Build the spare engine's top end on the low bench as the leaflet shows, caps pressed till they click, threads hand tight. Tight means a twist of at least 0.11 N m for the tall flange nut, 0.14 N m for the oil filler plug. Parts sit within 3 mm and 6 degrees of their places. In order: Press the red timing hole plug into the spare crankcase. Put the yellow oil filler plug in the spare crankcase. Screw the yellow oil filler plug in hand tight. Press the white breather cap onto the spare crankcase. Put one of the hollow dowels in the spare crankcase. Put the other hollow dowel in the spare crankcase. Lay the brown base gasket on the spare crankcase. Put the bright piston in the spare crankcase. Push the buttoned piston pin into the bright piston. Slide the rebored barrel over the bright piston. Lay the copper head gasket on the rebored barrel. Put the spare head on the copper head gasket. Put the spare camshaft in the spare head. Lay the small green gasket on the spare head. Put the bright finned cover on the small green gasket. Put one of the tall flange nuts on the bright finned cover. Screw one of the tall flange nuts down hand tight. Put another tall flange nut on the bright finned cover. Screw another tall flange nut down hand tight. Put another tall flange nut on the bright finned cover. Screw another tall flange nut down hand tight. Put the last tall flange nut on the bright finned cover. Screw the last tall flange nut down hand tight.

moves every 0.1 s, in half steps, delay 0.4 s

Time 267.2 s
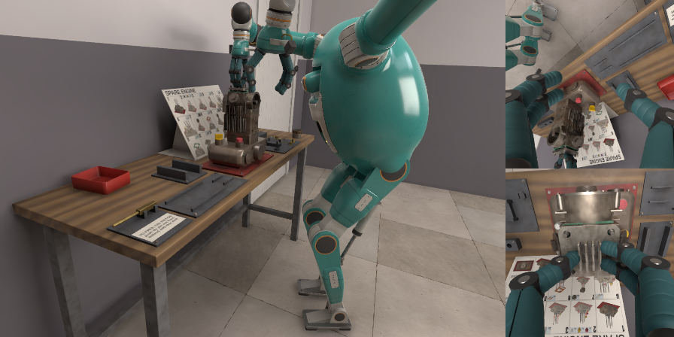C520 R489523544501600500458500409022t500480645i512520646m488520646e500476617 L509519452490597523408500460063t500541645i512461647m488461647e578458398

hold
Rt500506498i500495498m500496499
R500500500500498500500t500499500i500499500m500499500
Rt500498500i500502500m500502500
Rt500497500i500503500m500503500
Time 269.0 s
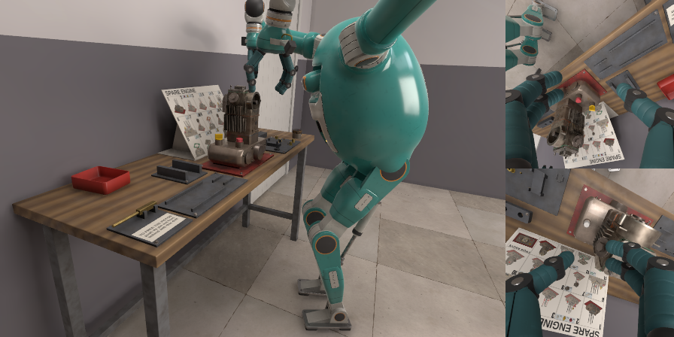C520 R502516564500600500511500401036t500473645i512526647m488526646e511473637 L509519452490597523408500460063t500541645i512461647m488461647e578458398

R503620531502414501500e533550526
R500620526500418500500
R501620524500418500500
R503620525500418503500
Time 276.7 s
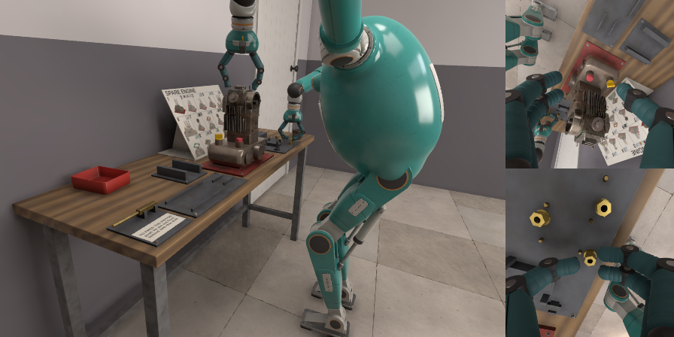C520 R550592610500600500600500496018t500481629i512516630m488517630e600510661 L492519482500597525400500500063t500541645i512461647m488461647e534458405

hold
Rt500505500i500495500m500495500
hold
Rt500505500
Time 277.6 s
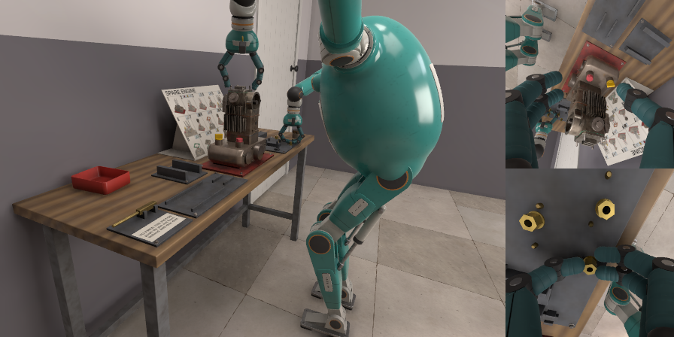C520 R550596610500600500600500496008t500487630i512512630m488513631e600512661 L492519482500597525400500500063t500541645i512461647m488461647e534458405

Rt500503499i500500499m500497499
Rt500505498i500500499m500495499
Rt500503500i500499500m500498500
Rt500501499i500499500m500500499
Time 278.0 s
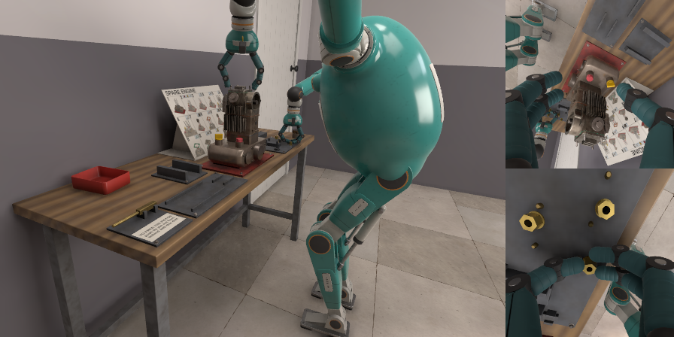C520 R550596610500600500600500496007t500485630i512506631m488513630e600512661 L492519482500597525400500500063t500541645i512461647m488461647e534458405

Rt500503498i500498499m500498498
Rt500505497i500497498m500496498
hold
Ri500497499m500495498
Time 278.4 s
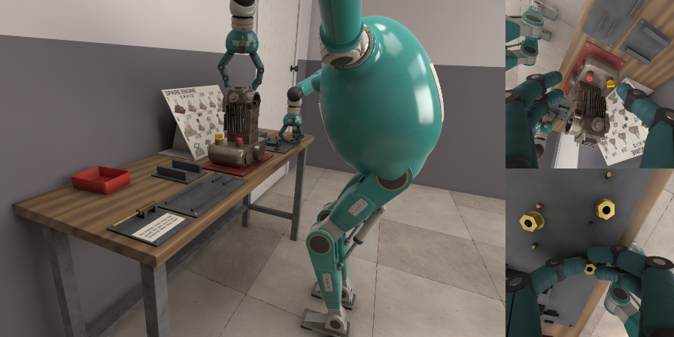C520 R550596610500600500600500496005t500487630i512505630m488512631e600512661 L492519482500597525400500500063t500541645i512461647m488461647e534458405

Rm500494498
hold
hold
R500464500t500505498i500499500m500494497
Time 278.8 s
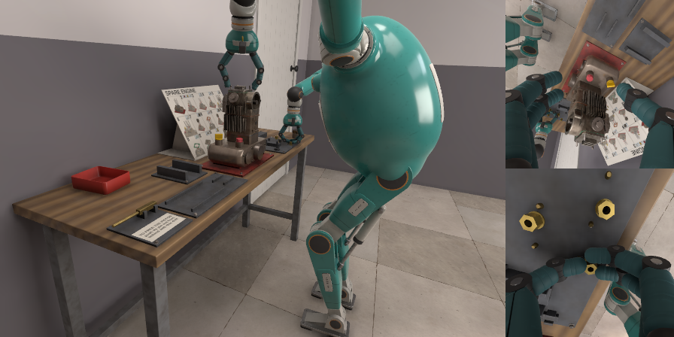C520 R550596610500600500600500496003t500488629i512503628m488513631e600512661 L492519482500597525400500500063t500541645i512461647m488461647e534458405

R498424499
R488396493
R477390484500496500500
R457394468501486498500
R438404455501480498500
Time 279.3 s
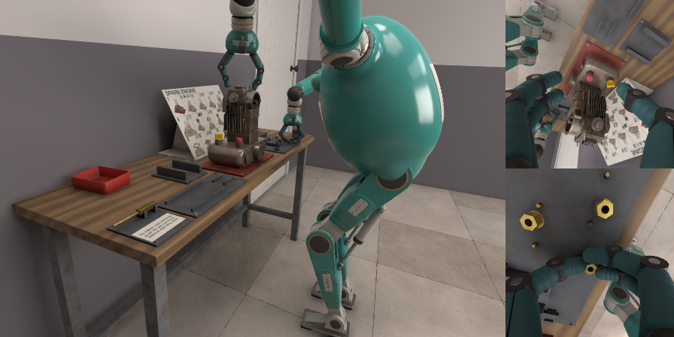C520 R550590610500600500600500496002t500488629i512501628m488513631e600508662 L492519482500597525400500500063t500541645i512461647m488461647e534458405

R429412448498478499500
R423414446498476499500
R423416443500476500500
R424416444500476500500
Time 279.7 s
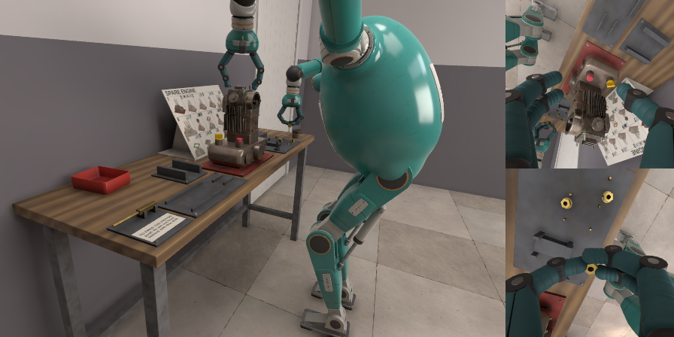C520 R545570607500600500600500500001t500488630i512501628m488513631e594501662 L492519482500597525400500500063t500541645i512461647m488461647e534458405

R423418446500478500500
R422418444500478500500
R424418444500476500500e421444442
R424418441500476500500e429426438
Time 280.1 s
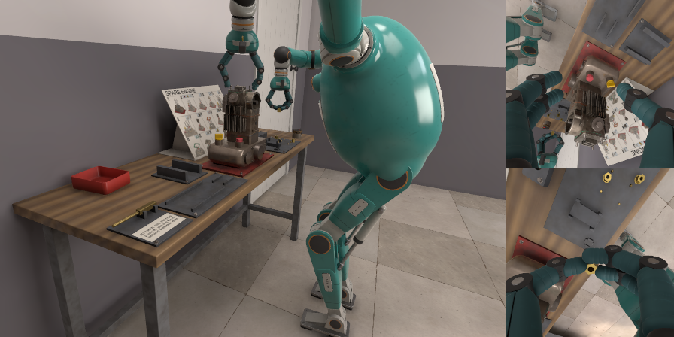C520 R527550594500600500598500519001t500488630i512501628m488513631e568496653 L492519482500597525400500500063t500541645i512461647m488461647e534458405

R423426436502476501500e433436428
R422438424499476502500e433458418
R424458413499476502500m500493496e435472406
R427476405500476500500
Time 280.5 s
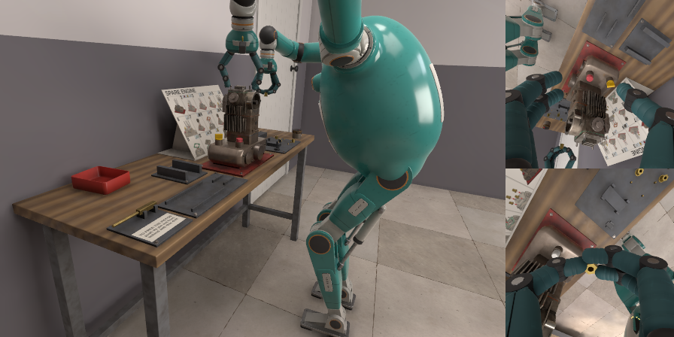C520 R513534583501600501594499534001t500488630i512501628m488513631e554489644 L492519482500597525400500500063t500541645i512461647m488461647e534458405

R431488398500476503500
R434500400500480503500
R444512414500486503500
R455522435
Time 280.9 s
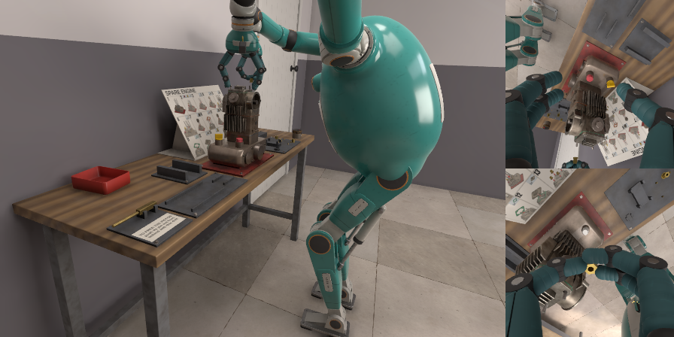C520 R496521567501600501587499550001t500488630i512501628m488513631e539478626 L492519482500597525400500500063t500541645i512461647m488461647e534458405

R474518466
R490508490499500502500
hold
hold
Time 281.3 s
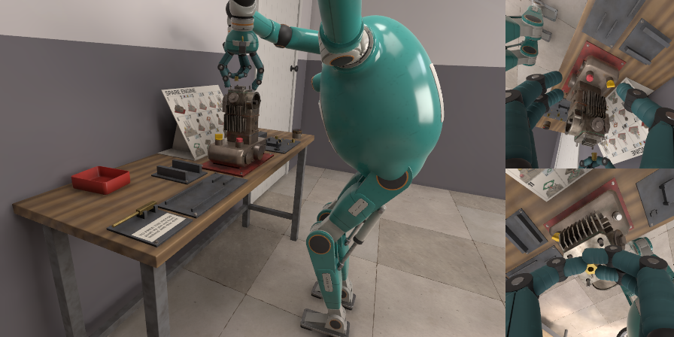C520 R482521545501600501578498563001t500488630i512501628m488513631e528477598 L492519481500597525400500500063t500541645i512461647m488461647e534458405

hold
R498504499497500500500
R498506499496500499500
R500508500
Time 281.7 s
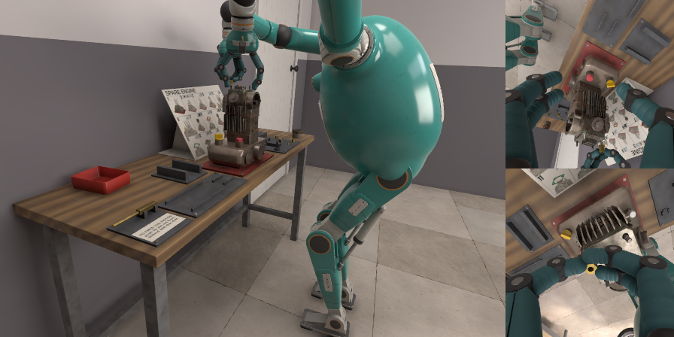C520 R479522542500600501578499563001t500488630i512501628m488513631e528477597 L492519482500597525400500500063t500541645i512461647m488461647e534458405

R500510500
R500512500
R501510498
hold
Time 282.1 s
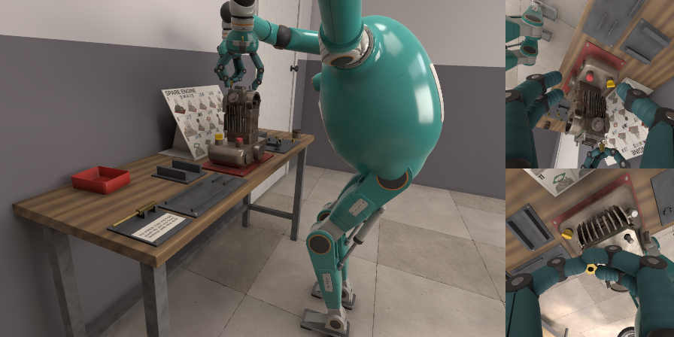C520 R479523542500600499578500563001t500488630i512501628m488513631e528479597 L492519482500597525400500500063t500541645i512461647m488461647e534458405

R500502500
hold
hold
R502500501502550501500e500492503
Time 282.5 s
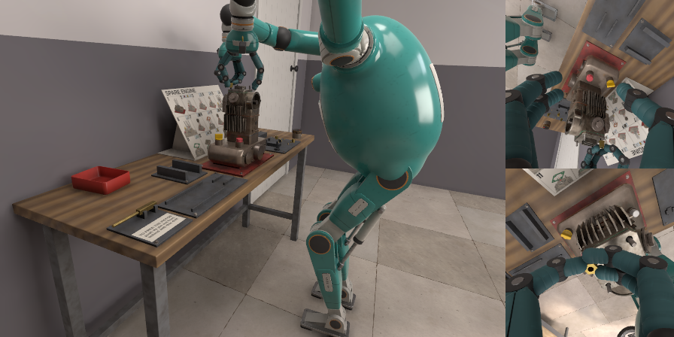C520 R479525542501600499578500563001t500488630i512501628m488513631e528480597 L492519482500597525400500500063t500541645i512461647m488461647e534458405

R503502503504600501500
R506502502503620500500
R506500499501620498500e500496500
R506500499500622500500
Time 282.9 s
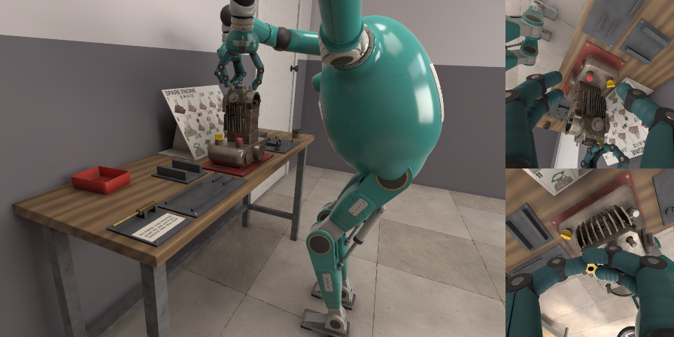C520 R479525542500600500586500552001t500489630i512501628m488513631e528479598 L492519482500597525400500500063t500541645i512461647m488461647e534458405

R504500498500622500500
R505500497500622500500e500496500
R504500495500622500500
R502500494500622500500
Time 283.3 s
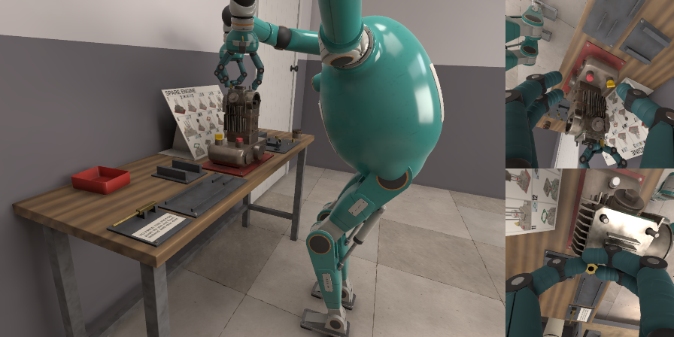C520 R481525543500600501594501467001t500489630i512501628m488513631e528478598 L492519482500597525400500500063t500541645i512461647m488461647e534458405

R502500494500622500500e498496493
R499500494500624500500
R498500493500622500500
R497500495500622500500e499494494
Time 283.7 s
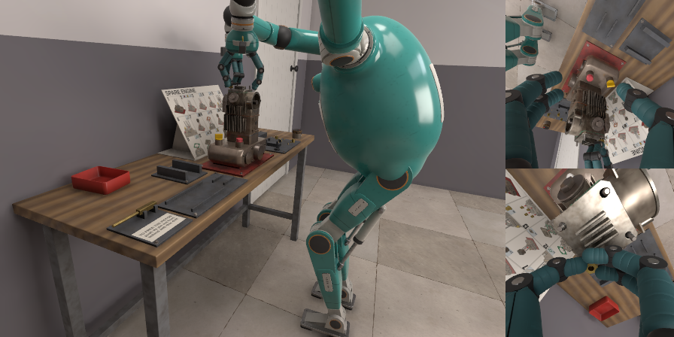C520 R482526542500600501543501410001t500489630i512501628m488513631e528478599 L492519482500597525400500500063t500541645i512461647m488461647e534458405

R497500495500622500500
R495500496500622500500
R494500498500622500500e501496496
R494500498500622500500
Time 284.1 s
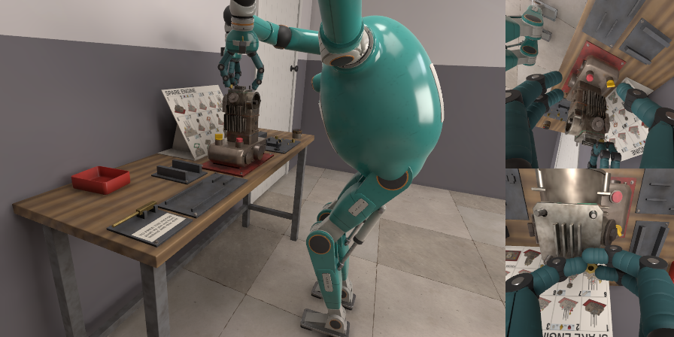C520 R482525541500600502456501410001t500489630i512501628m488513631e528478598 L492519482500597525400500500063t500541645i512461647m488461647e534458405

R493500499500622500500
R492500501499620502500e500492497
R493500502499622502500
R495500503500622500500
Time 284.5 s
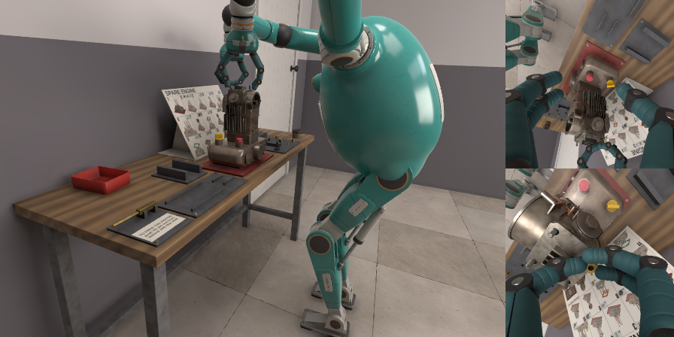C520 R481525540500600501402501479001t500489630i512501628m488513631e528477596 L492519481500597525400500500063t500541645i512461647m488461647e534458405

R495500503500622500500
R496500505500622500500e502492501
R498500506500620500500
R498500506500620500500
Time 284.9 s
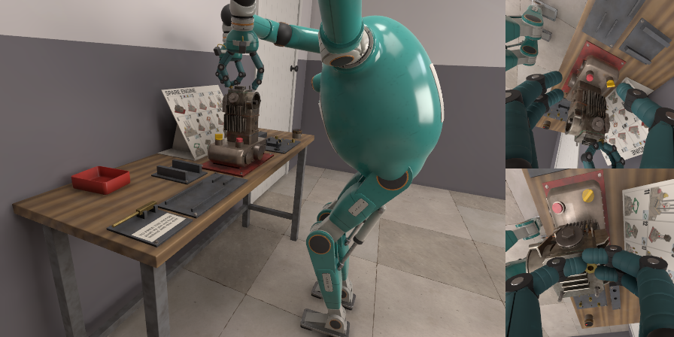C520 R480525540500600501430500571001t500488630i512501628m488512630e528476596 L492519482500597525400500500063t500541645i512461647m488461647e534458405

R501500506500614500500
R500500503500572500500e502492504
R499500502500526500500
hold
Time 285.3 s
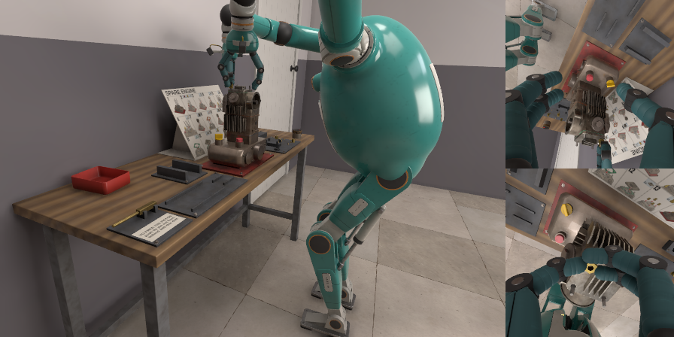C520 R479526541500600501511499599001t500488630i512501628m488512630e528475596 L492519482500597525400500500063t500541645i512461647m488461647e534458405

hold
R500500500500490500500t500503498m500494497
R498500499500472500500t500501499m500498499
R500500497500434500500t500499500i500501500m500501500
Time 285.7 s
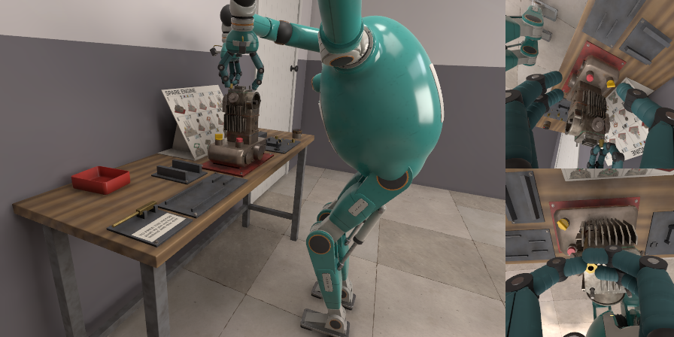C520 R479526542500600501542499591001t500488630i512501628m488513630e529474597 L492519482500597525400500500063t500541645i512461647m488461647e534458405

R499500494500398500500t500498500i500502500m500502500
R502500494500382500500t500496500i500504500m500504500
R504500495500380500500i500504500e498500496
R504502495500380500500t500497500
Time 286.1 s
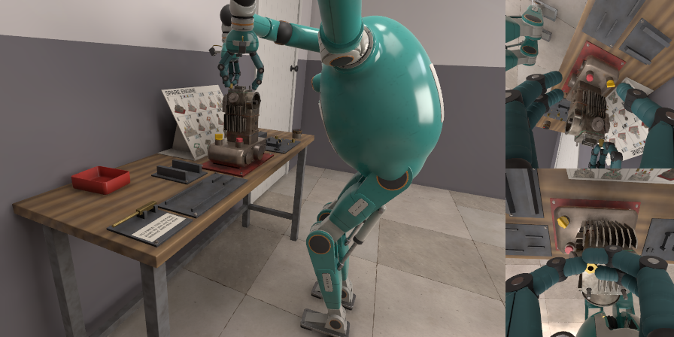C520 R479525541500600501519499598002t500488630i512501628m488513631e528474596 L492519482500597525400500500063t500541645i512461647m488461647e534458405

R504500495500378500500t500499500i500506501m500499500
R505502497500380500500t500501500i500508502m500497500
R507500498500378500500e500500503
R507500501500380500500
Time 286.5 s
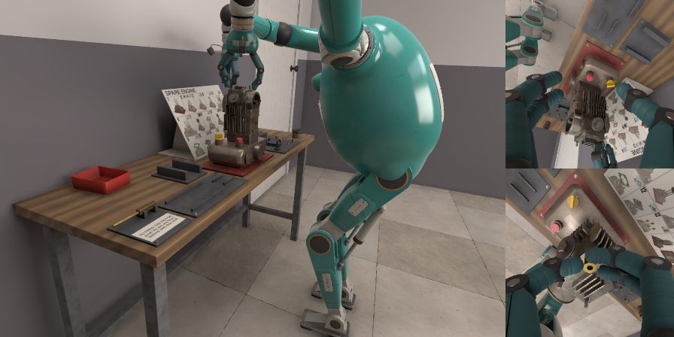C520 R479525540500600501445499584009t500484630i512504628m488516631e528475596 L492519482500597525400500500063t500541645i512461647m488461647e534458405

R506498502500380500500i500503501
R505500504501378498500
R503500503500378500500e500500503
R503500503500378500500
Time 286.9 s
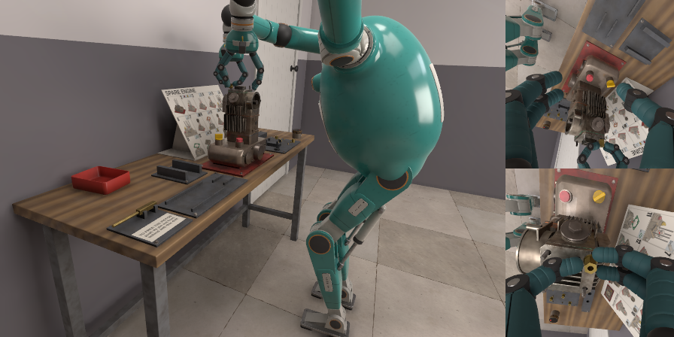C520 R480526540500600501401500510011t500485630i512512630m488514631e528476596 L492519482500597525400500500063t500541645i512461647m488461647e534458405

R503500505500380500500
R502502507500380500500
R501500506500378500500e501500506
R498500506500380500500
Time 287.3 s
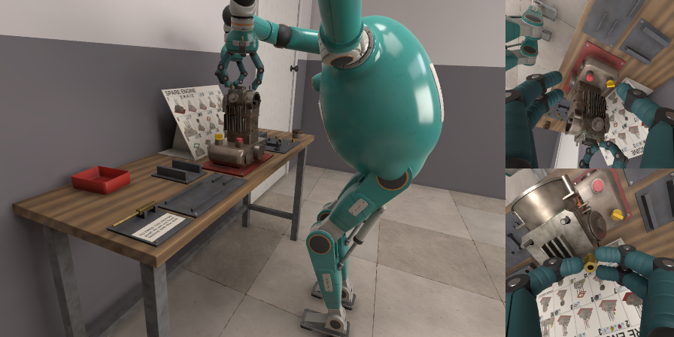C520 R481525540500600501439501421011t500485630i512514630m488514631e528477597 L492519482500597525400500500063t500541645i512461647m488461647e534458405

R498498506500380500500
R498500506500378500500
R496500505502378501500e500498500
R493500502500380500500
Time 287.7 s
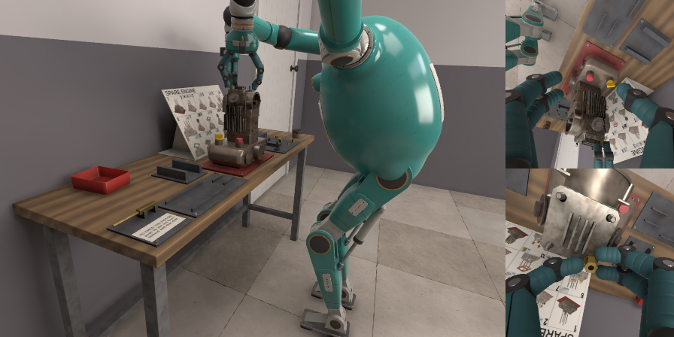C520 R482526542500600501522501402012t500485630i512514630m488514631e528478598 L492519482500597525400500500063t500541645i512461647m488461647e534458405

R493500502500380500500
R494502501500380500500
R494500501500386500500e500496497
R496500499500428500500
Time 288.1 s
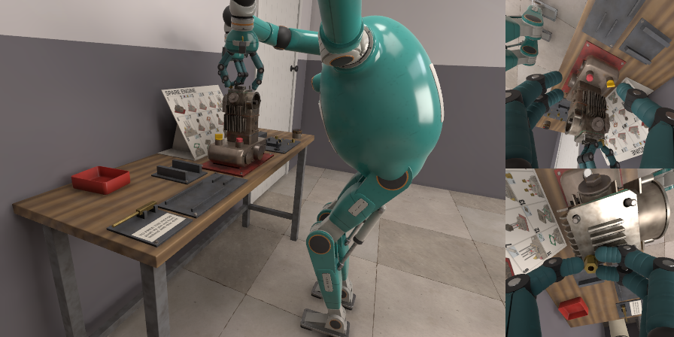C520 R481525542500600501590501456012t500485630i512514630m488514631e528478598 L492519482500597525400500500063t500541645i512461647m488461647e534458405

hold
hold
hold
R500500500500502500500t500506499i500495500
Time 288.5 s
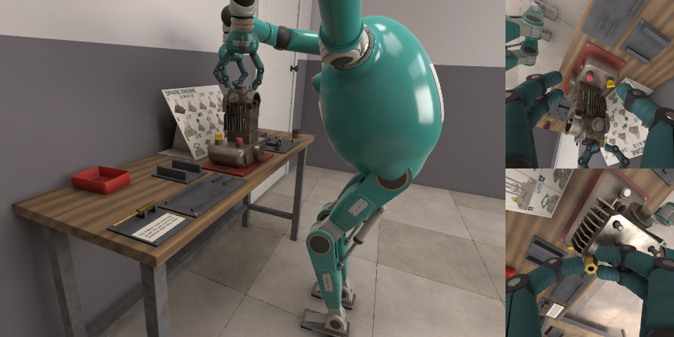C520 R480526543500600501596500526012t500485630i512514630m488514631e528479598 L492519482500597525400500500063t500541645i512461647m488461647e534458405

R500500500500506500500
R502500501500514500500t500505500i500495500
R502500501500526500500t500499500i500495500
R504500501500562500500i500495500
R506502499500598500500t500500499i500500499
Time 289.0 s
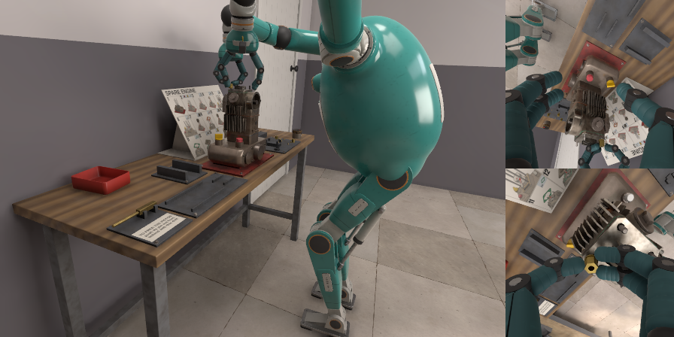C520 R480525542500600501596500529007t500489629i512511631m488514631e528478598 L492519482500597525400500500063t500541645i512461647m488461647e534458405

R506502499500616500500t500504498i500499499m500497499
R506500499500620500500t500507497i500498498m500495498e500494503
R505500497500622500500t500507496i500497498m500494497
R505500497500622500500
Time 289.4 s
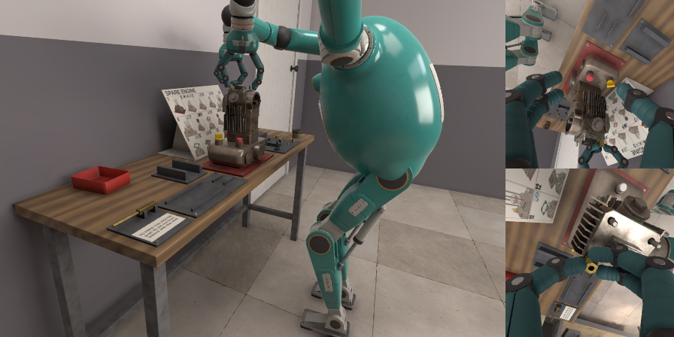C520 R480526543500600501599500486005t500488630i512506630m488514631e528479598 L492519482500597525400500500063t500541645i512461647m488461647e534458405

R504500495500620500500t500507496i500498499m500493496
R502500494500620500500e499494494
R501500493500622500500
R499500492500622500500
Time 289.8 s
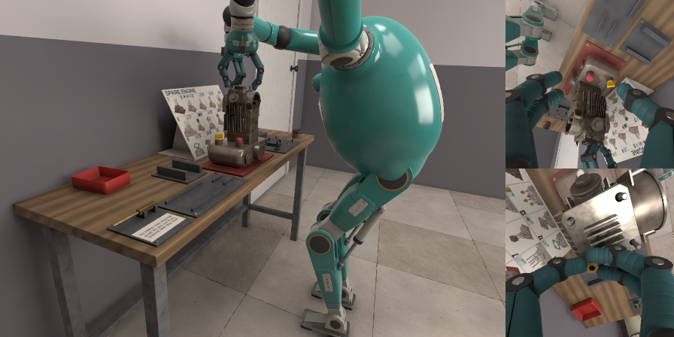C520 R481526542500600501551501414003t500489630i512504628m488515631e528478599 L492519482500597525400500500063t500541645i512461647m488461647e534458405

R499500492498622499500m500493497e498494493
R499500492500620500500
R496500492500620500500
R493500492500620500500
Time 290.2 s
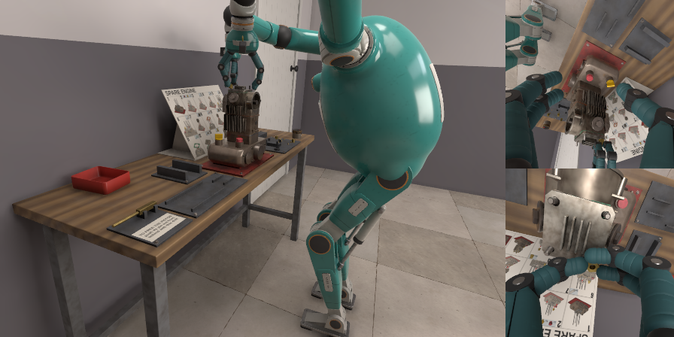C520 R482526541500600502465502407002t500490630i512503628m488514630e528478598 L492519482500597525400500500063t500541645i512461647m488461647e534458405

R492500494500622500500e501494493
R491500495500622500500e501490493
R491500498499620502500e500492497
R490500500499620502500e502496501
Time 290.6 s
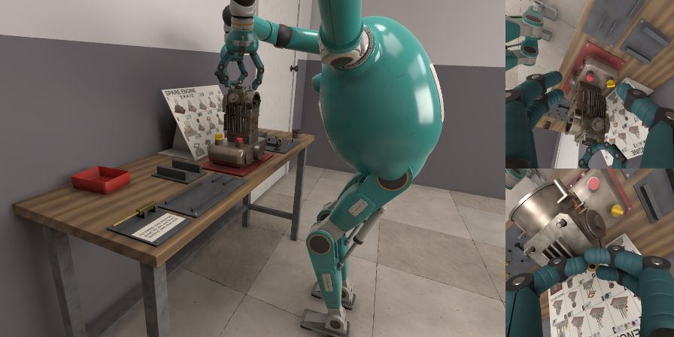C520 R481526540501600501405501468002t500489630i512503628m488513631e528477596 L492519482500597525400500500063t500541645i512461647m488461647e534458405

R490500502500622500500e500496497
R490500502500622500500e500496497
R491500505502622501500e500494497
R494500508500622500500e500496503
